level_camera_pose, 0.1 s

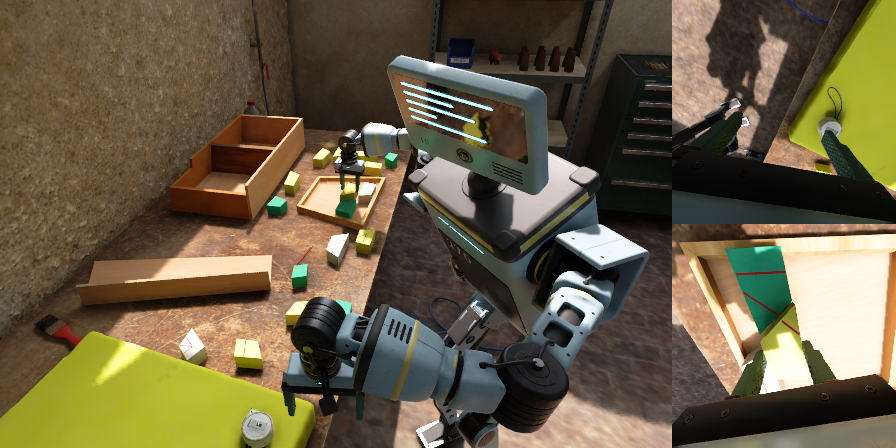R 27 918 1604, 0 100 1, -95 0 33, 50. L -43 723 475, 0 100 -1, -100 0 8, 110. Base. Camera 1007, -2 56 83, 100 3 0
R507729651500600501405500533050 L489681369500600499400500508110 B500500500

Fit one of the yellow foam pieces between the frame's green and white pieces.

R507733651500600501405500532049
